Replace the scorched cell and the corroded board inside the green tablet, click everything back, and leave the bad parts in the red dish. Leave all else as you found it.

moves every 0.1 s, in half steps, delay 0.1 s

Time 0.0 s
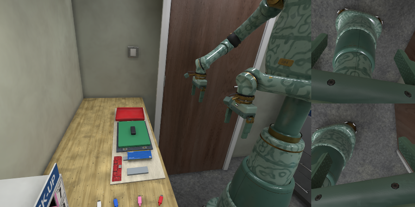C523 R572589496500600500482500598110e626500531 L592587402500600500483500599110e652524363

hold
R498498498
R486496488
R466492469500498502500e486522472
R445486448501496504500e479538451
R428476427501494504500e469546431
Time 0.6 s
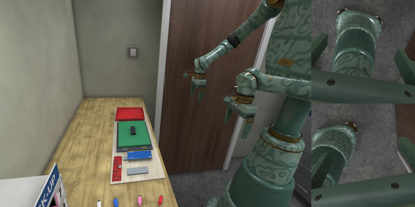C523 R569589493499600500482500598110e625502529 L592587402500600500483500599110e652524363

R416462411501494504500e456546411
R410450396499494504500e448542396
R413440387500492502500e442534383
R424432384500488500500e441524374
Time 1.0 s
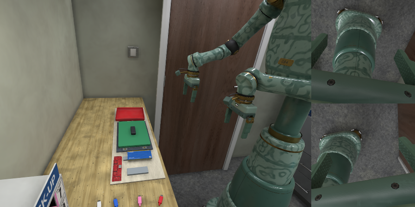C523 R550580473496600500477500597110e613513505 L592587402500600500483500599110e652524363

R435424386500486498500e445510373
R449422392500486498500e450496380
R463428404500484498500e459488393
R475438420503486496500e468484413
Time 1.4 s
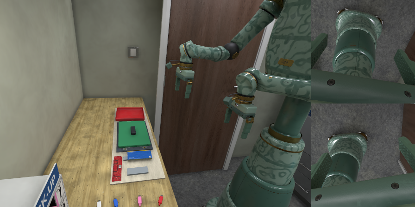C523 R538564450498600499468500595110e603513480 L592587402500600500483500599110e652524363

R486454441503488496500e477486434
R493470467e489490462
R498488486e498496484
hold
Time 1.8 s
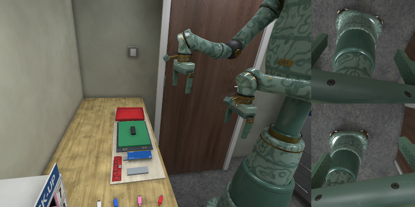C523 R535556439500600500461500592110e600511471 L592587402500600500483500599110e652525363

hold
hold
L492472499500494500478e495498503
L480442497500488500500e489496507
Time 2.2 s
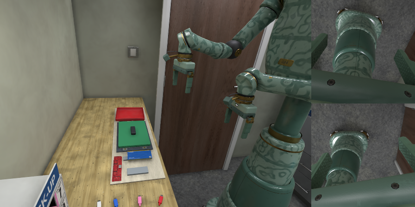C523 R535556439500600500461500592110e600510471 L592587402500600500483500599110e652524363

L470414496500484500500e475494505
L464402497500480500500e462490501
L460396496500478500500e449486501
L462400497500480498500e447484505
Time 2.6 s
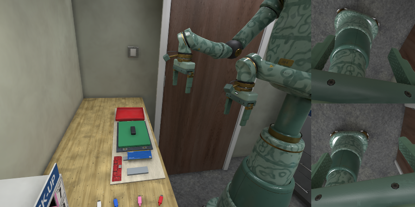C523 R535556439500600500461500592110e600510471 L585569401499600500470500596088e646523364

L468418497500484498500e454486508
L476442499500488500500e465488507
L488470498498492500500e481492505
L496488499
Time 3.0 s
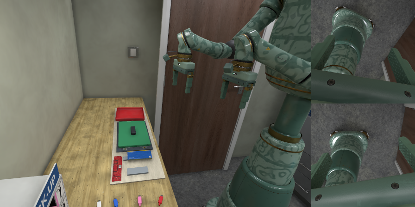C523 R535556439500600500461500592110e600510471 L580555401500600501461499592088e639521364

L500498500500500500500
hold
hold
hold
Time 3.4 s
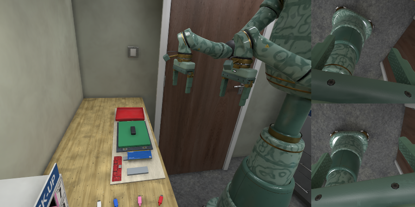C523 R535556439500600500461500592110e600510471 L579553401500600500460500592088e638520365

Le490498484
Le480494467
Le479492467
hold
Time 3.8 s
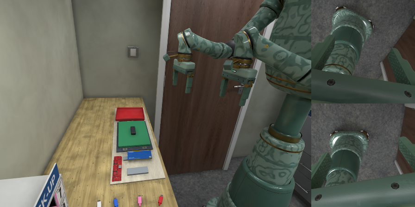C523 R535556439500600500461500592110e600510471 L579553401500600500460500592088e636520362

hold
hold
hold
B501499500
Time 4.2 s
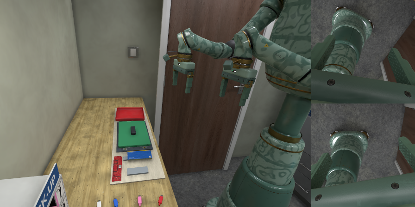C523 R535556439500600500461500592110e600510471 L579553401500600500460500592088e635519359

R500498500 B503499499
B506498498
B508497497
B510496497
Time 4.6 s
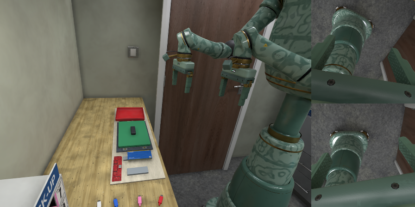C523 R534556440500600500461500592110e598510471 L577553401500600500460500592088e632519360

B512496497
B514495496
B516494495
B518493495
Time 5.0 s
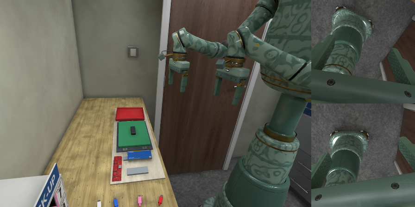C523 R528556442500600500462500593110e592510473 L572553403500600500461500592088e626519361

B520492494
B521491494
B523491493
B524491493
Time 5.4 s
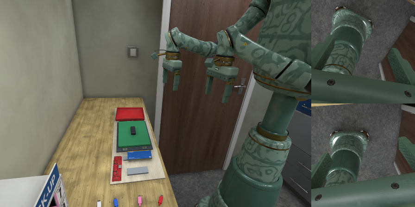C523 R521556446500600500464500593110e587510476 L564553406500600500463500593088e619519363

B526490492
B527490492
B528489492
B529489491
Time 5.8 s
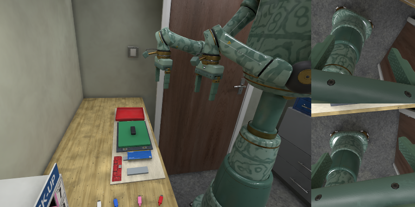C523 R509556452500600500466500594110e574510480 L551553411500600500465500594088e603519367

B530488491
B531488491
B531488491
B531488491
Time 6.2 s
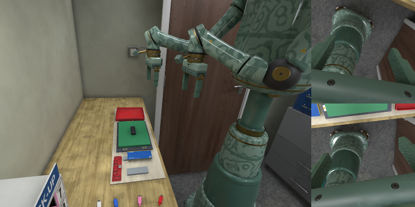C523 R497556458500600500469500595110e562510486 L538553417500600500467500595088e588519372

B532488491
B533487490
B532487490
R500500500 B532488490
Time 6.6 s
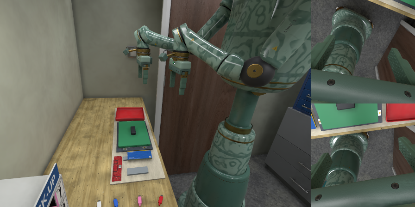C523 R484556466500600500471500596110e550510491 L524553423500600500470500595088e573519377

B531488491
B531488491
B530488491
B530489491
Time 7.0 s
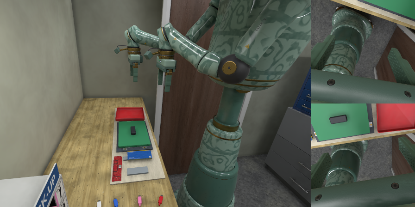C523 R473556472500600500474500596110e542510496 L512553429500600500472500596088e562519381

B529489492
B528489492
B527489492
B525490492
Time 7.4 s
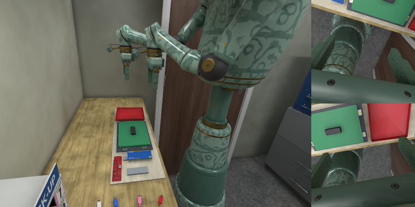C523 R462556480500600500476500597110e531510501 L499553435500600500475500597088e548519386

B524491493
B522492493
B521492494
B519493494
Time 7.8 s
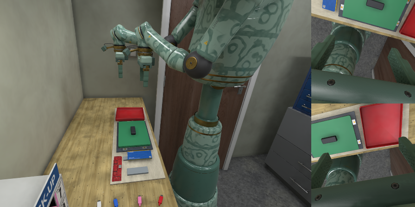C523 R452556486500600500478500598110e522510506 L489553441500600500477500597088e537519390

B518493495
B516494495
B513495496
B511496497
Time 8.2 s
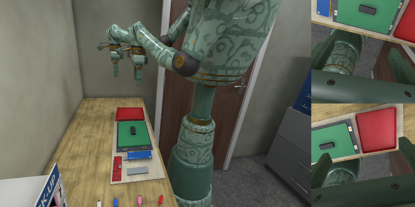C523 R446556491500600500480500598110e515510510 L482553445500600500478500598088e529519394

B509496498
B507497498
B505498498
hold
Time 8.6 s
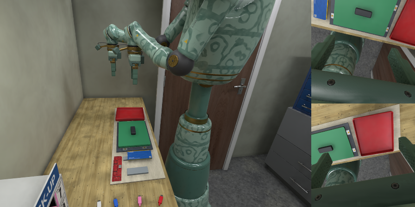C523 R442556494500600500480500598110e512510512 L478553447500600500479500598088e524519396

hold
hold
E500501
E502514
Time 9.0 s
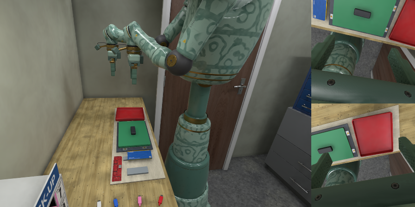C523 R442556494500600500480500598110e512510512 L477553448500600500479500598088e524519396

E504536
E506553
E506552
hold
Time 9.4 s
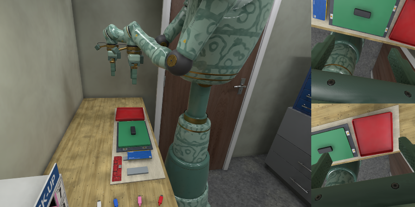C523 R442556494500600500480500598110e512510512 L477553448500600500479500598088e524519396

hold
hold
hold
hold
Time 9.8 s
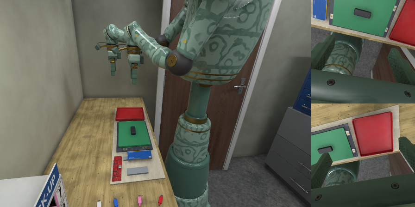C523 R442556494500600500480500598110e512510512 L477553448500600500479500598088e524519396

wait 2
R500500500 L500502500
R500508500e500508496 L500508500e500508500
R500518500e502520492 L500516500e500518500
R502528500e504532492 L502528500e500530500
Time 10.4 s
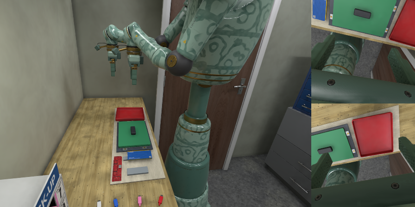C523 R442558494500600500481500598110e512512511 L477555448500600500479500598088e524521396

R502536500e502540492 L502536500e500538500
R502544500e502544492 L502546500e500544498
R500554500e502546494 L500552500e500544496
R500552500e502544494 L500550500e500544498
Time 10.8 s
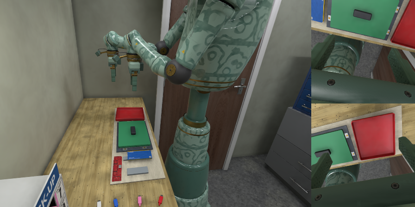C523 R442567494500600500481500598110e512521510 L477564448500600500479500598088e523529396

R500546500e502544494 L500546500e500544500
R500540500e502544494 L502542500e500544500
R502540500e502544494 L502542500e500544500
R502540500e502544494 L500540500e500544500
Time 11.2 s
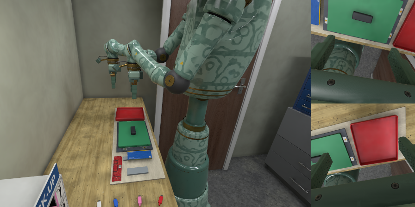C523 R442576494500600500480500598110e512528509 L477573448500600500479500598088e524536395

R500542500e502544494 L500542500e500544500
R500542500e500544494 L500540500e498544500
R500544500e500546494 L502542500e500544500
R502544500e502546494 L500544500e500544500
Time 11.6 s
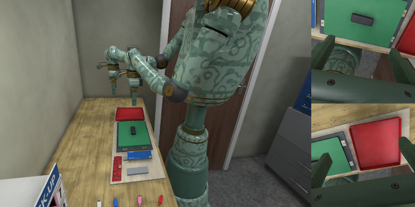C523 R442584494500600500480500598110e513537508 L477581448500600500479500598088e523545395

R502542500e502544494 L500544500e500544500
R500538500e500544494 L500540500e500542500
R500540500e500544492 L502540500e500544500
R500542500e500546492 L502542500e500544500
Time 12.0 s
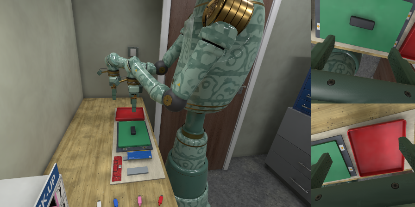C523 R442594494500600500480500598110e513549506 L477592448500600500479500598088e523556395

R502544500e502546492 L502542500e500544500
R500540498e500544492 L500540500e498544500
R500542498e500546492 L500542500e498544500
R500542500e500546490 L500542500e500546502
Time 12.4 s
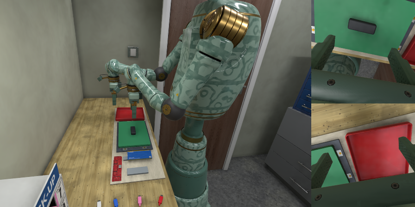C523 R442603494500600500480500598110e513558505 L477601448500600500479500598088e523565395

R502542502e502546488 L500542500e500546502
R500540500e502546486 L500542500e500544500
R500540500e499546484 L500540500e498544500
R500534500e499546480 L500532500e500546504
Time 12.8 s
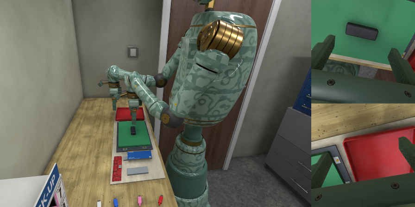C523 R442612494500600500480500598110e513568502 L477609448500600500479500598088e523575396

R502524500e501538478 L500524500e500540508
R502512498e501522480 L502514500e502524504
Re500506486
hold
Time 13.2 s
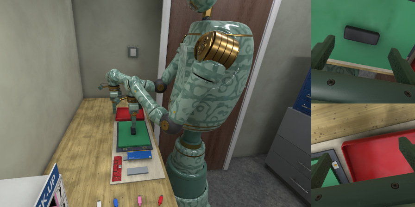C523 R442615494500600500480500598110e513573498 L477613448500600500479500598088e523580397

hold
hold
L500524498
L502548496500502500500
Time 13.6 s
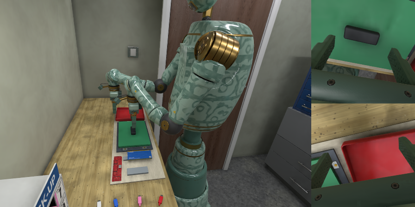C523 R442615494500600500480500598110e513573498 L477614448500600500479500598088e523580396

L500558496
L500554496
L502534500500500500500
L502516500
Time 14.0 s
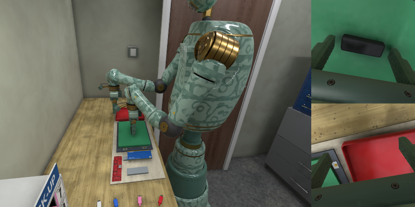C523 R442616494500600500480500598110e513573498 L477624447500600500480500598088e523580392

hold
hold
hold
L500500500500500500473
hold
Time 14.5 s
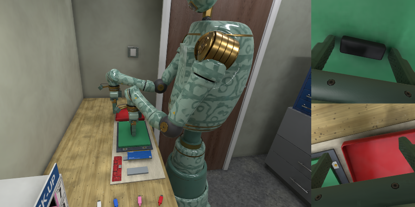C523 R442616494500600500480500598110e513573498 L477625447500600500480500598076e523580392

hold
L502498500
L502494500
L500486500
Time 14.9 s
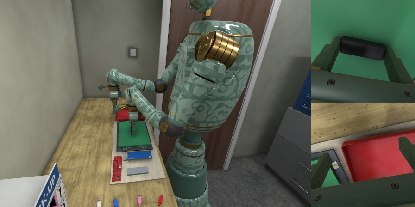C523 R442616494500600500480500598110e513573498 L477625447500600500480500598069e523581392

L500478500
R502498500 L500474500
L500472502
L500474506
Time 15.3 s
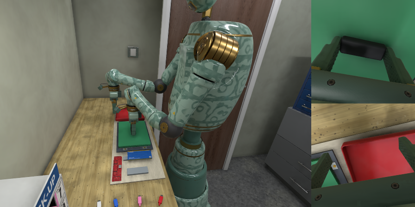C523 R441616494500600500480500598110e513573498 L477625447501600499480501598069e523581392

hold
hold
L500482500
R510500498500488502460 L500466500
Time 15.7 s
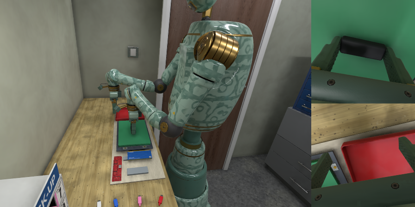C523 R441616494500600500480500598110e513573498 L477624447500600500480500598069e523581392

R522500493498470506460 L502472500
R536502487494448512460 L502484504
R545506482492428514460 L504500502
R551510478488418514462 L504508498
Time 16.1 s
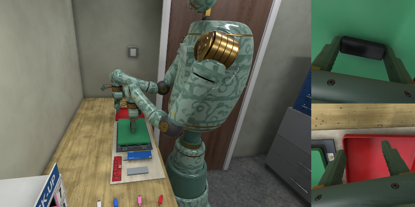C523 R448616492493600496449500586030e522578502 L477621448499600500480500598069e523580393

R551512476486416514500 L502514498
R553516474484414513500 L502510498
R557518476482414509500
R559520476480414505500
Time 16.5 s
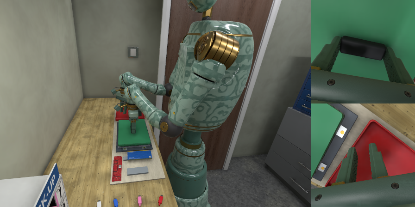C523 R457619487490598484412499547020e531582509 L477623447500600500480500598069e523580393

R559520476480414503500
R553520480482424501500 L500508500
R543518485486440500500
R528514491490462498500
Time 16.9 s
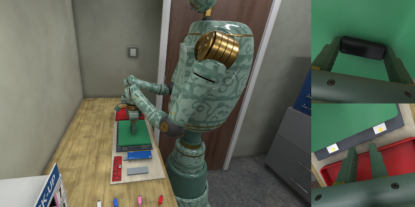C523 R469624483504595468401500488020e537583520 L477624447500600500480500598069e523581392

R512508496
R502502500
R500500500500500500500
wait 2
R500486500 L500484500
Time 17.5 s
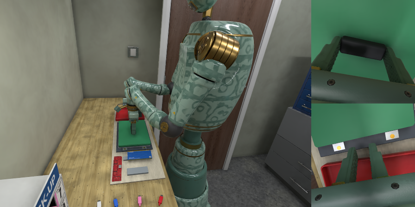C523 R471625482507594466402500480020e537583520 L477624447500600500480500598069e523581392

R500476498502504500500 L496472494
R501478484504520500500e509504484 L481474475
R503488472508536502500e517506473 L469484457
R503494476506528502500e506500510 L475500463
